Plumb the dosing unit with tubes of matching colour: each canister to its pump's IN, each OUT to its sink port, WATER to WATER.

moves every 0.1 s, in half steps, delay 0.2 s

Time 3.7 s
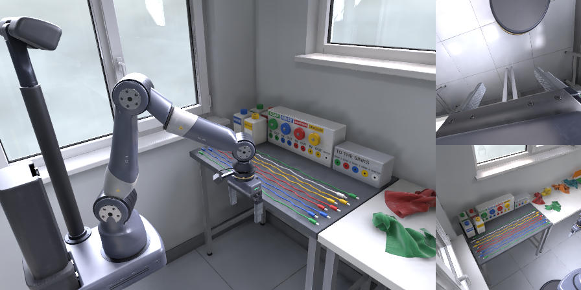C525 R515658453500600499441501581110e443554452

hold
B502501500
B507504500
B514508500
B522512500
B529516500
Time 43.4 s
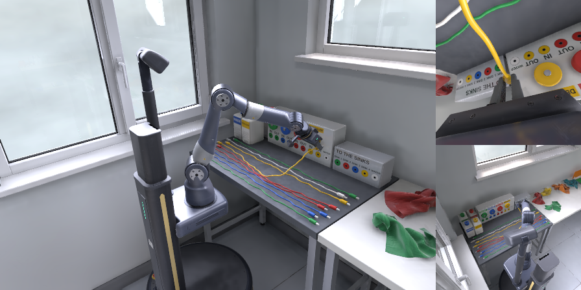C525 R613670589559574532452500588014e500593569

R469538578502490501500
R477540560502494501500
R488530536
R494516517500498500500
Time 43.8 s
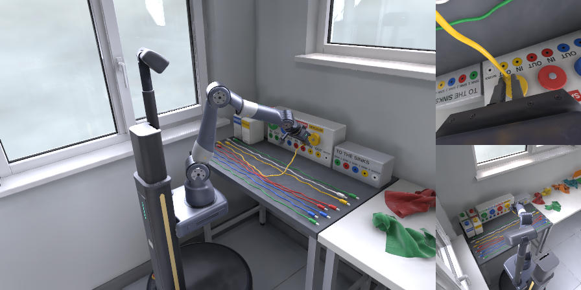C525 R604674608555574538443500582014e497592573

R498508508
R498504504
hold
hold
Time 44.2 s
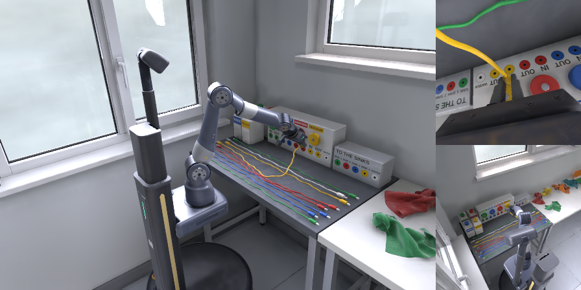C525 R602679613554574539441500581014e499593575

hold
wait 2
R504508502501500498500
R506518505
R513534510501500498500
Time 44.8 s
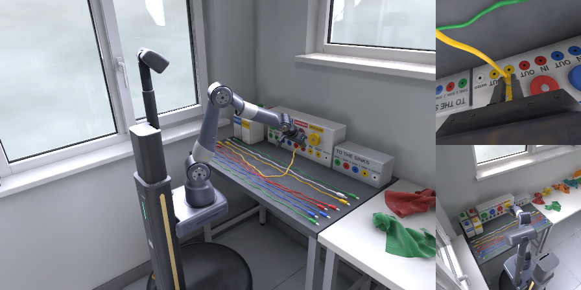C525 R602679614554574539441500581014e499593575

R516546512503500497500
R520548514504502495500
R519542511
R515524511501500498500
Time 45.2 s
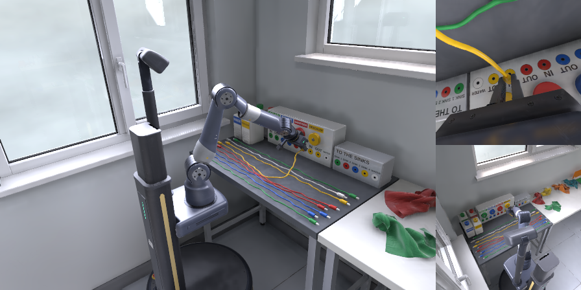C525 R605686616555573540441500581014e504595577

R513510510501500498500
R512502508
R512500508
R508498506
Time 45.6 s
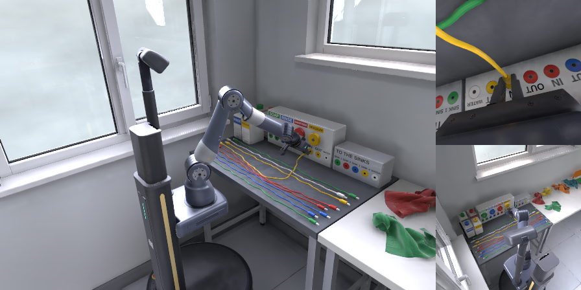C525 R609692618557571541442500581014e510598579

R507498503
hold
hold
R506498505501500498500
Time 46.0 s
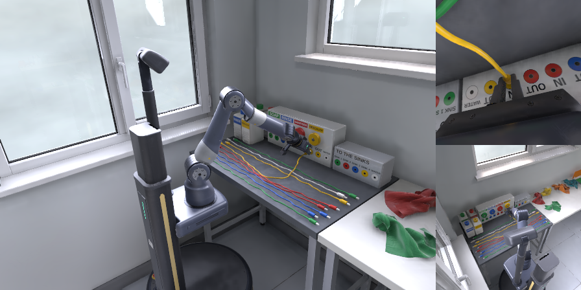C525 R610693620557571541441500581014e512599579

R514498509502500496500
R518498513
R518496513503502497500
R523496517504502495500
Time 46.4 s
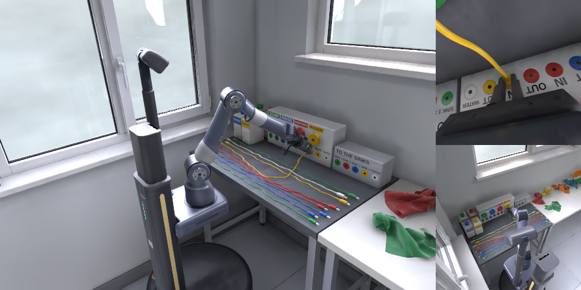C525 R611693620557571541441500581014e512600580

R523496517503500495500
hold
hold
R512496508502500496500
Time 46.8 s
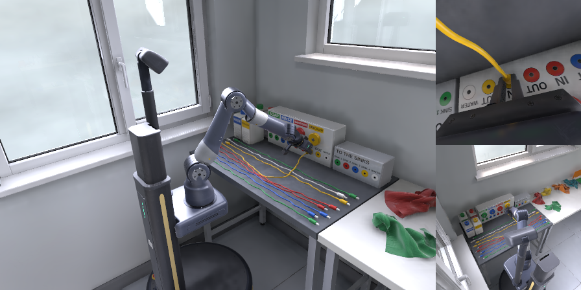C525 R612693621557571541441500581014e513600580

R504498502501500498500
R497498497500500500500
R494498495499500502500
hold
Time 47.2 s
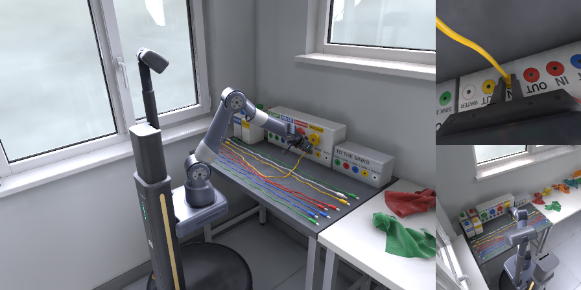C525 R612693621557571541441500581014e513600580

R494498495
hold
hold
R498498499500500500500
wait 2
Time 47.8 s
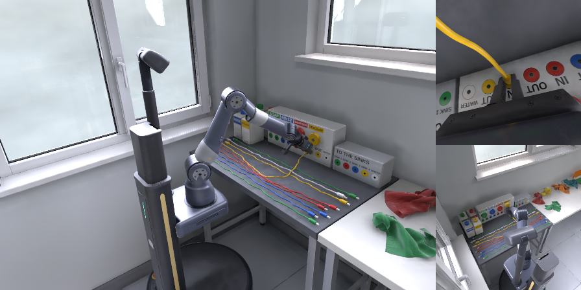C525 R612693621556572541441500581014e513600580

R497498497
R498498499
hold
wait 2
R498498499500500500514
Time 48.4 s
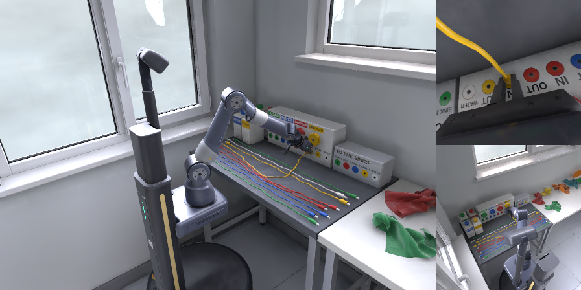C525 R612693621556572541441500581014e513600580

R495498496
R494498495
R495498496
hold
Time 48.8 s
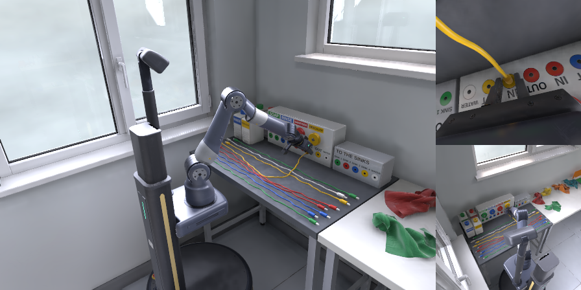C525 R612693621556572541441500581028e513600580

hold
R496496498
R492488494
R484478486
R478466470501504503500
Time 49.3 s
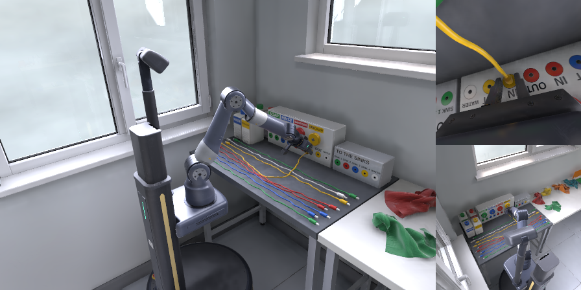C525 R611692620556572541441500581028e512599580

R479462455501510507500
R496476432501520516500
R514494416500530524500
R526504411498538528500
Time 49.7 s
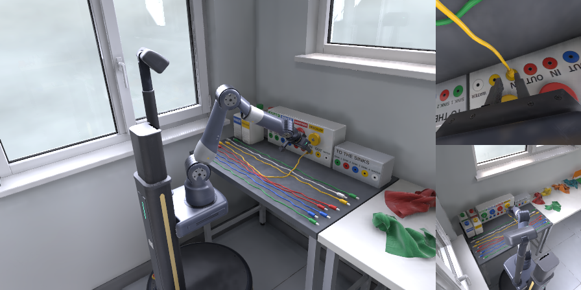C525 R608686615556573540444498583028e506596577

R529508408497544525500
R529510408494548522500
R528510411493550519500
R529508414491552514500
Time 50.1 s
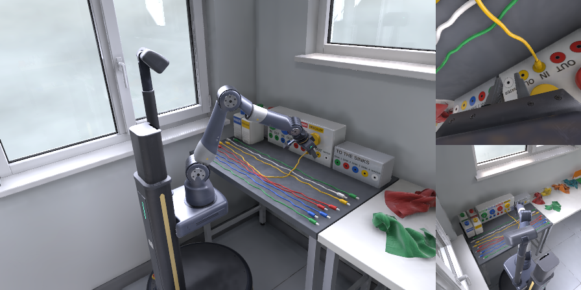C525 R612686596550583524470490595028e508597573

R529508414491554509500
R528506416489554504500
R525506417489552499500
R525504421488552497500
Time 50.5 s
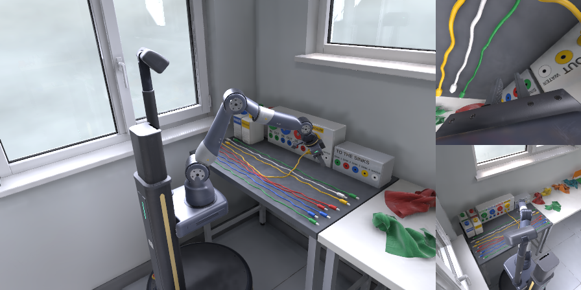C525 R619688577546589501508494599028e515600571

R524502425488552492500
R523502427488552488500
R523502427487550485500
R522502429486548483500
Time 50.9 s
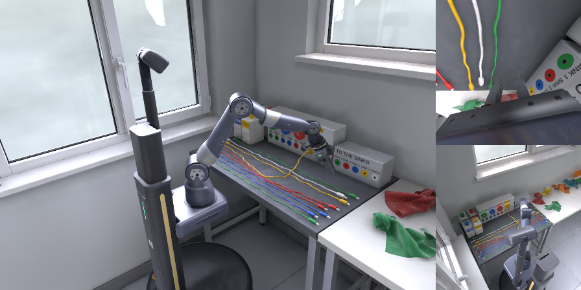C525 R624689559543587476546502589028e521604570

R520500437487544481500
R514500456490532484500
R508498473493520490500
R502498486496510494500
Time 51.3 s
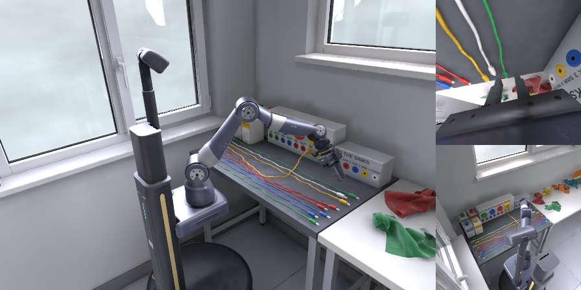C525 R629690544541578453574502567028e527610570

hold
R499500497
R498498499500500500500
hold
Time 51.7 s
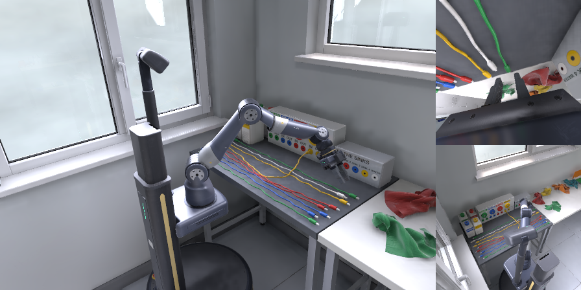C525 R631690540540574446580500560028e529611570

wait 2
R503506493
R511514481
R521526468500502500500
R525534461
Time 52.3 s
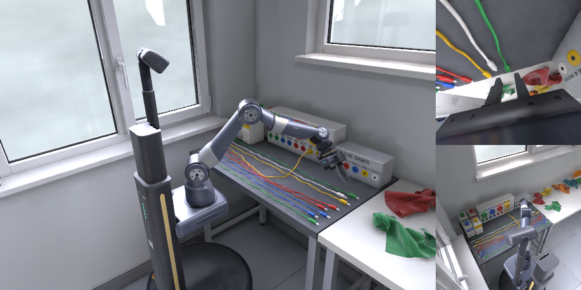C525 R631690539540574446580500559028e530612569

R523536464
R517532473
R509526484
R503518495
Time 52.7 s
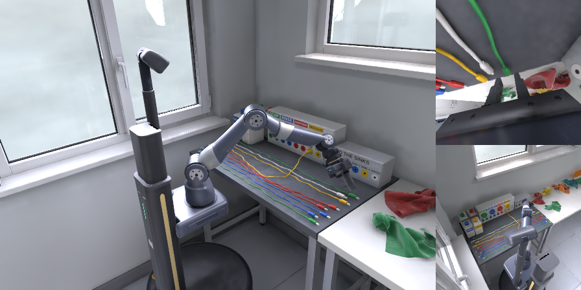C525 R636697532539574446581500559028e536618566

R499514497
R498508499
hold
R500500500
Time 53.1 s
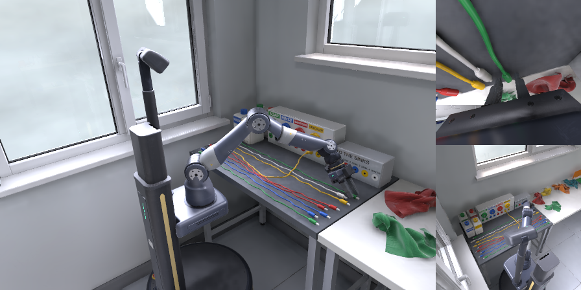C525 R638702530539574446581500559028e538621565

hold
hold
hold
hold
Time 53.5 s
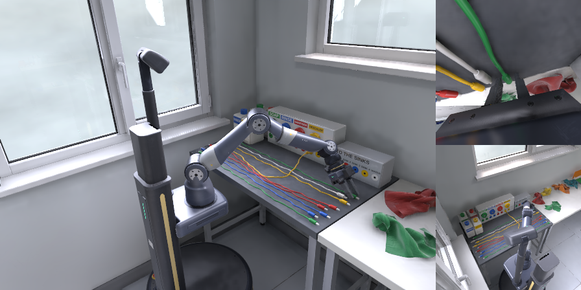C525 R638703530539574446581500559028e538621565

R497498501
R496496500
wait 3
R500498500500500500472
hold
hold
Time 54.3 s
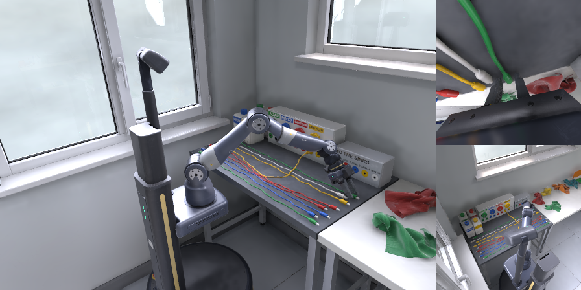C525 R637703530539574446581500559028e538621565

hold
hold
hold
R498494499
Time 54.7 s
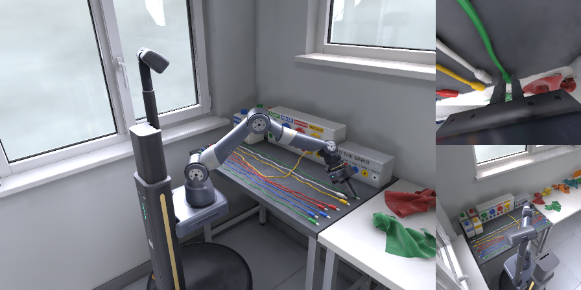C525 R638702530539574446581500559014e538621565

R498484499
R498470495500496500500
R500456485500490500500
R507450466501478498500
R513450447501464498500
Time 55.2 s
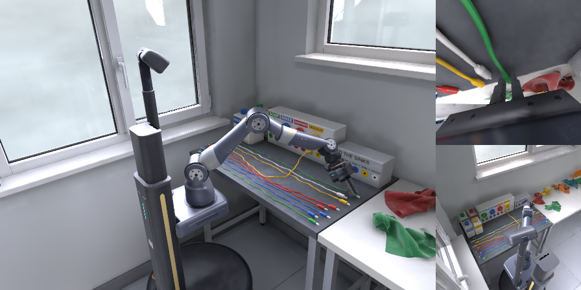C525 R638699529540574446580500560014e537620565

R515456434500454500500
R516456426500450500500
R516456426500448500500
R516454426499446497500
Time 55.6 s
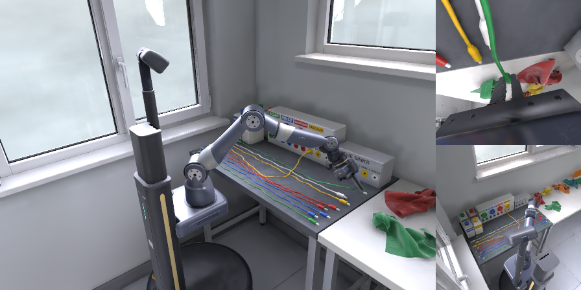C525 R640690519551575458564500577014e532615557

R515450434499446497500
R514442451498448499500
R512432484498450499500
R507418519499452497500
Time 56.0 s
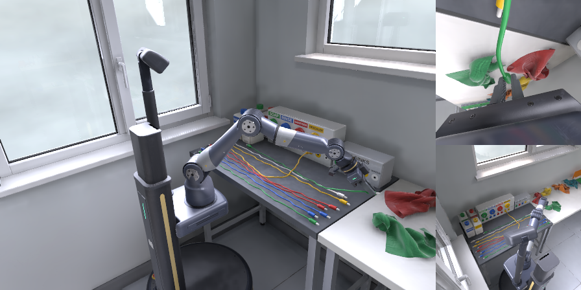C525 R644680503564575481530499595014e529616544

R499422555499458497500
R490430579500462500500
R483450595500464500500
R477464604500466500500
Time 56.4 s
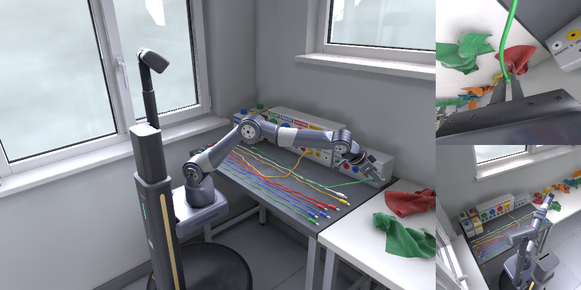C525 R645664505567574503496500600014e529617540

R472480608500468500500
R470490607500470500500
R469500607500474500500
R468508608500476500500
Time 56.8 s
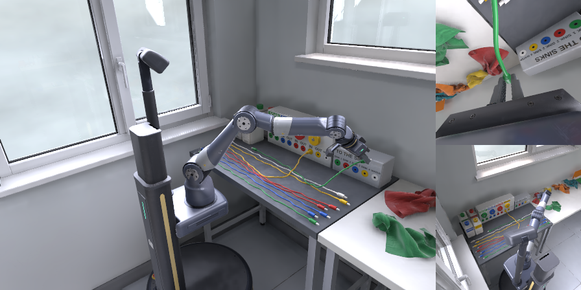C525 R641656527564574520470500595014e524610546

R469518605502478501500
R471526601502480501500
R471536597500484500500
R471546592500486500500
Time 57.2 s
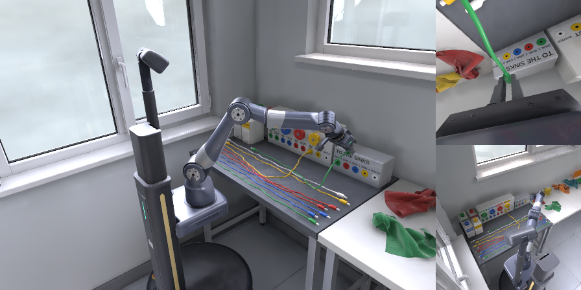C525 R635658550560574531453500588014e519604554

R474558585500488500500
R478564571500492500500
R483560556
R489540533500498500500
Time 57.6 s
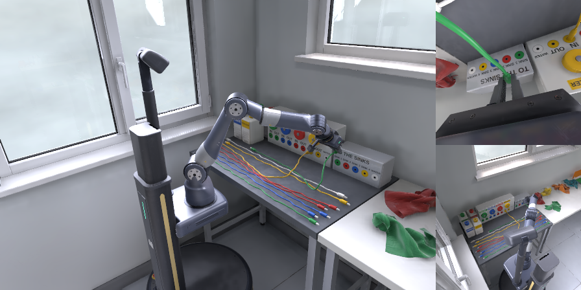C525 R629668570556574538444500583014e516601561

R494524517
R497512507
R498504504
hold
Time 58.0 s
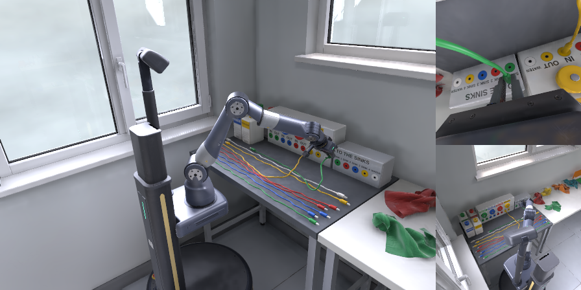C525 R627678579555574539442500581014e517602564

hold
hold
hold
hold
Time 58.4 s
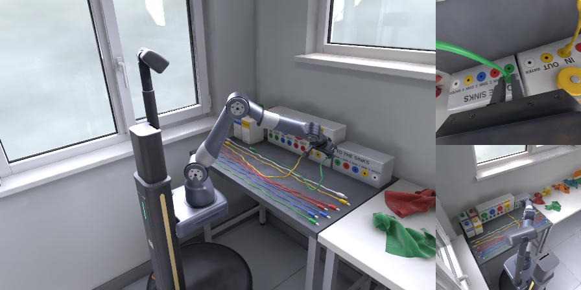C525 R627679580555574539442500581014e517602564

hold
hold
hold
R501508503
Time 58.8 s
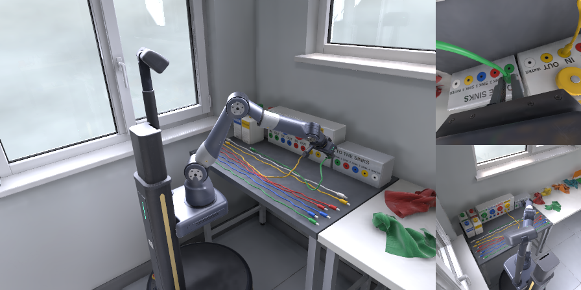C525 R627679580555574539442500581014e517602564

R505520504499498502500
R511536509
R516546512
R517546515
R516538514
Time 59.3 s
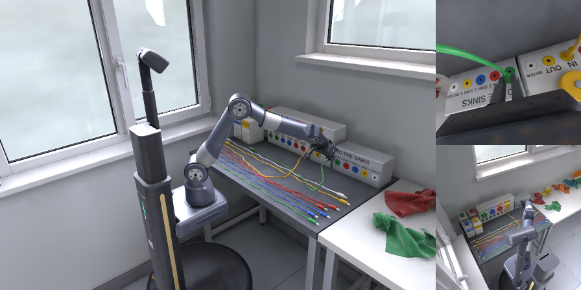C525 R628683581554575539441500581014e520604564

R514526513
R513510510
R512500508
R510498507
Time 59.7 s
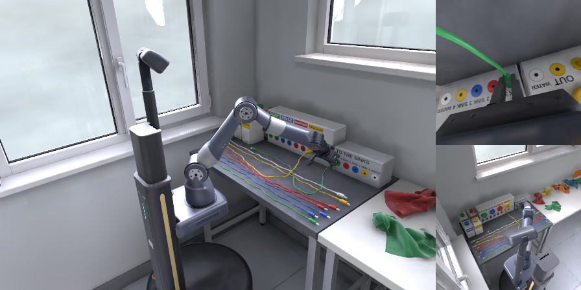C525 R632692584554575539441500581014e526608565

R506500505
R505498504
hold
hold
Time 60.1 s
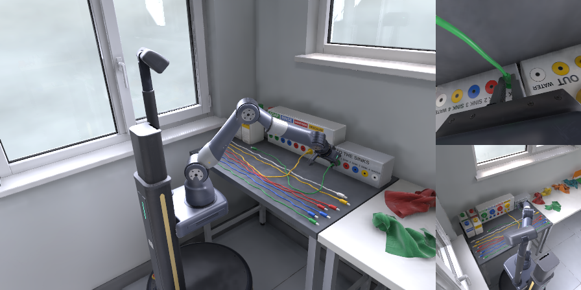C525 R634693585553575539441500581014e527610566

hold
R508496506
R513496510502500496500
R517498515
